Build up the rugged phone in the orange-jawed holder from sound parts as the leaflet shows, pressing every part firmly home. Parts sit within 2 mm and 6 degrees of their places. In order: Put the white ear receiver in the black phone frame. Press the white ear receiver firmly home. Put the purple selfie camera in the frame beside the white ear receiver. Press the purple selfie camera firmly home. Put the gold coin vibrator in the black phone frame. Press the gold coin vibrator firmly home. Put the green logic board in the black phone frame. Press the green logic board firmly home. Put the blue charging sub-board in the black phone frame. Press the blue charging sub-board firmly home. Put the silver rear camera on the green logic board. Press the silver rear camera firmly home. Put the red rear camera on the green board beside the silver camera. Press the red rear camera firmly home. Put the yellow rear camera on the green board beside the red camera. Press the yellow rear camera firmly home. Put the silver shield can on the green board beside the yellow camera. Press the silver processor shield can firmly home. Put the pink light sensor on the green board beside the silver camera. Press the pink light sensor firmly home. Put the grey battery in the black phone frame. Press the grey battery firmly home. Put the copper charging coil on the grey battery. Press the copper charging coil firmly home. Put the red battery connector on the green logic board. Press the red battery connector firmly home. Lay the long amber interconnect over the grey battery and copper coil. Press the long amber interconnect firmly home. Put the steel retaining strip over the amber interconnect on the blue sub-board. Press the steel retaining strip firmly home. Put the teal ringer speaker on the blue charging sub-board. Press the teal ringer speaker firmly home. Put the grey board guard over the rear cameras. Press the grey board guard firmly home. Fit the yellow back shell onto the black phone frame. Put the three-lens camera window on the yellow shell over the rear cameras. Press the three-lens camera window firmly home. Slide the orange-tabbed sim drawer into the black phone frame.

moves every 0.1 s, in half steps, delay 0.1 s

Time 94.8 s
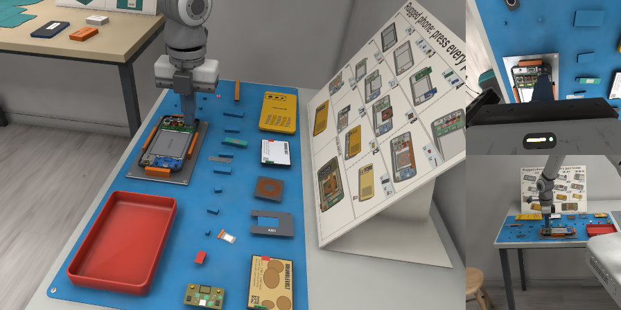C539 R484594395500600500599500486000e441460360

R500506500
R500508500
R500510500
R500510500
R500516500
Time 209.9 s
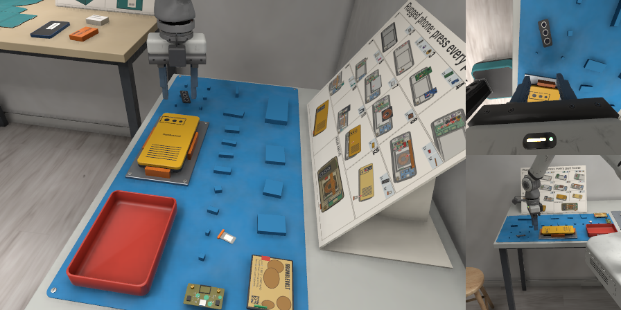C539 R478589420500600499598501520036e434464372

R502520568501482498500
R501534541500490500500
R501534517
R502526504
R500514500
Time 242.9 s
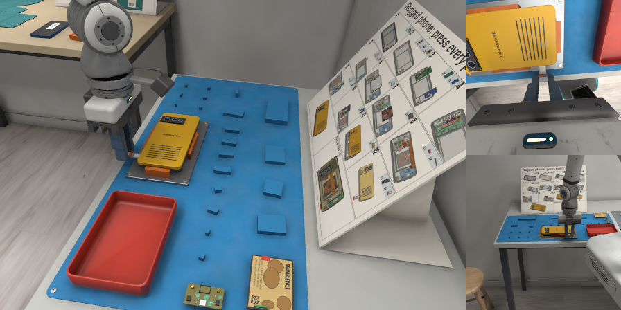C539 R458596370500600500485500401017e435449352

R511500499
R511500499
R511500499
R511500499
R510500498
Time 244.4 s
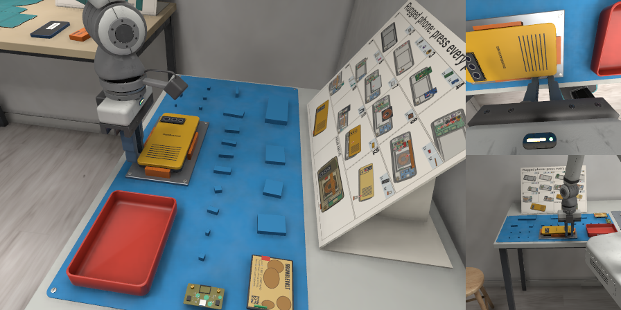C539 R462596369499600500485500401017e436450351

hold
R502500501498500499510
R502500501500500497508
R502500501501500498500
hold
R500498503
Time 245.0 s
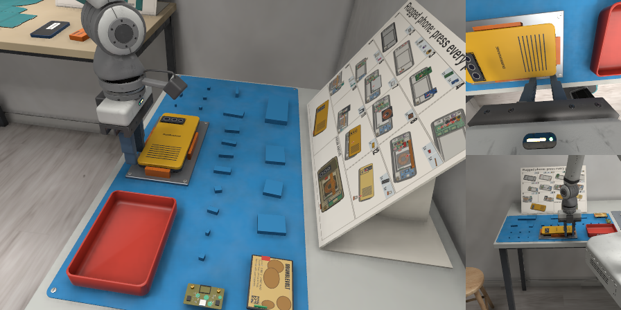C539 R462596369500600500485500401027e436450351

R495494503
R492488503
R493476505
R496462502500500500540
R498444499500500500540
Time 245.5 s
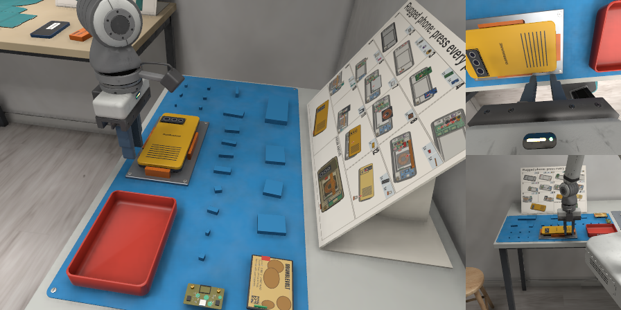C539 R461592369500600500485500401025e433446349

R500430500500500500540
R500422500500500500540
R500426500499500502540
R500438500
R500452500
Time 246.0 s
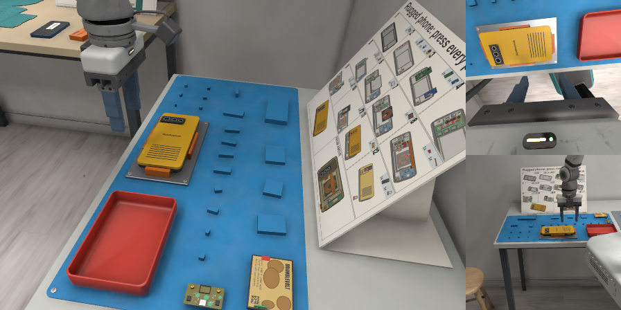C539 R461572369500600500485500401072e420436341

R500466500
R500480500
R500492500
hold
hold
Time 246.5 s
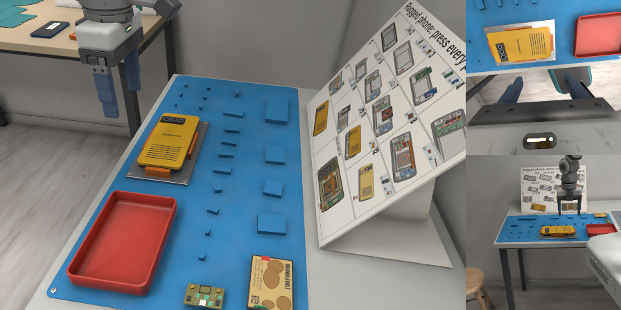C539 R461568369500600499485499401080e417434339

hold
hold
hold
hold
hold
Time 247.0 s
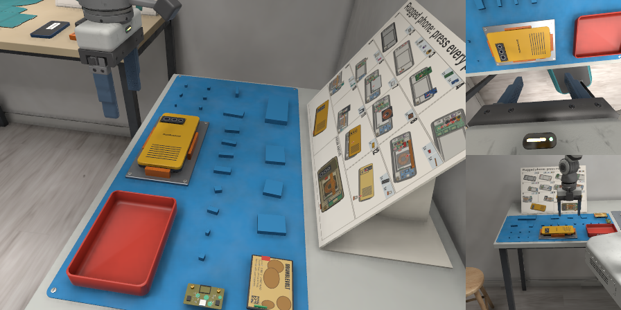C539 R461568369500600499485499401080e417434339

hold
hold
hold
hold
hold
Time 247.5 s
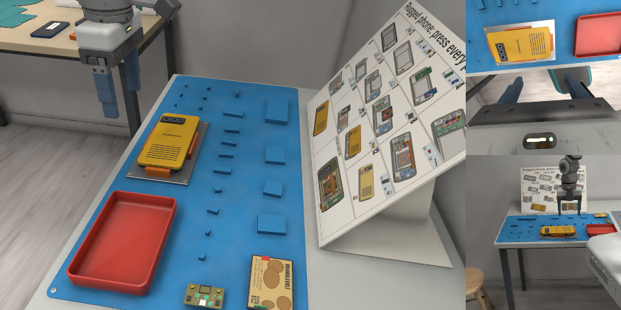C539 R461568369500600499485499401080e417434339

done
